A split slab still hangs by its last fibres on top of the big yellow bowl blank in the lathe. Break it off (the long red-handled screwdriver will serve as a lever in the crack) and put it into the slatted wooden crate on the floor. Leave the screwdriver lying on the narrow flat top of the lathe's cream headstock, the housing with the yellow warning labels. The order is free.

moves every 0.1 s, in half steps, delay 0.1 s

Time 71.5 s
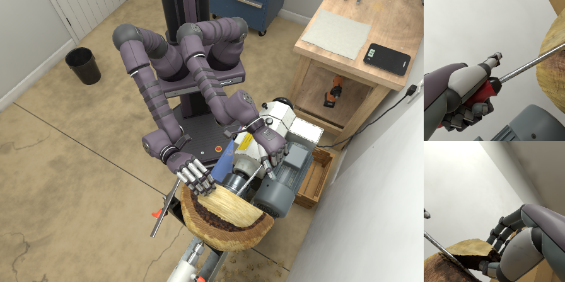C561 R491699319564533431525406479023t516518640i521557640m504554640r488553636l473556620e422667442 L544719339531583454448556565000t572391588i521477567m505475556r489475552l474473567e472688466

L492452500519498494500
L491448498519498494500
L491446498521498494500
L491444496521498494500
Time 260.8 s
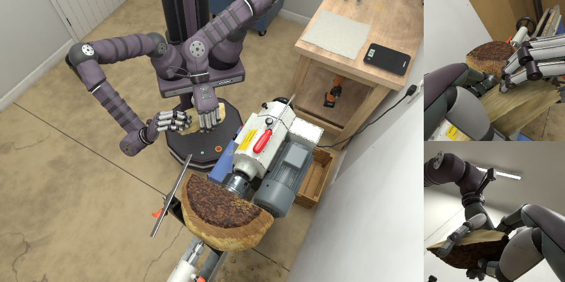C561 R472705379600498497498401510026t519520639i519563641m505558641r487555636l472557621e375688444 L482711382494599484470513594069t515514640i521425640m504435641r488431636l472425621e545656485

Lt500492502i500506500m500502499r500505500l500501500
Lt500479503i500512498m500504498r500503499l500501500
Rt500539486 Lt501468502i499516496m501506496r500505498
Lt500472502i499513497r500505498
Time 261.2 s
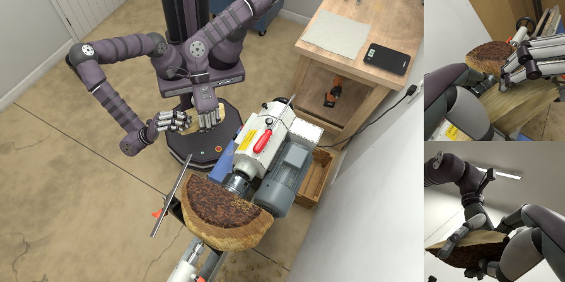C561 R472704379600497497498401510026t516520639i519563641m505560641r487555636l472557621e375688444 L482711382494599484470513594058t516507641i521430639m504439639r488435636l472424621e545656485

Lt500475501i499514498m500505499l500504500
Li500513498r500503499
Li500514497m500503500
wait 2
Rt502538487m500489496
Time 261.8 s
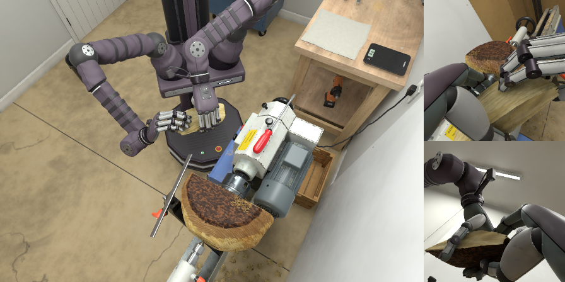C561 R472704379600497497497401510026t515521639i519563641m505560641r487555636l472557621e375689444 L482711382493598484470513594056t516506641i521430639m504440639r487437635l472425621e545656485

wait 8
L502492502
Lt499476501i499513497m500502500r500502500l501504499
hold
hold
R503498504500500500500t501537487
hold
hold
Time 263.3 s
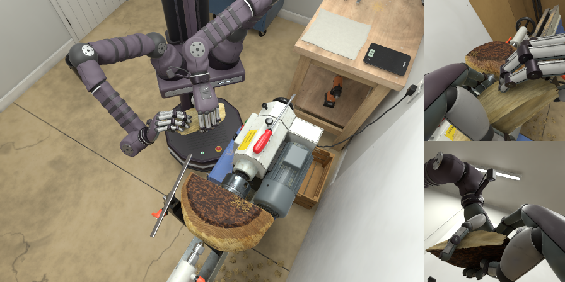C561 R472704379600496497497401510026t515521639i519563641m504560641r487555636l472557621e375689444 L482711382493598484470513594056t515506641i521431639m504440640r487438635l473425620e545656485

R501498504
Rt500525493i500483494m500492497 L501494504
Rt500506499i500496499m500498499
Rt500499500i500501500m500501500r500502500l500502500
Rt500497500i500503500m500504500r500504500l500504500
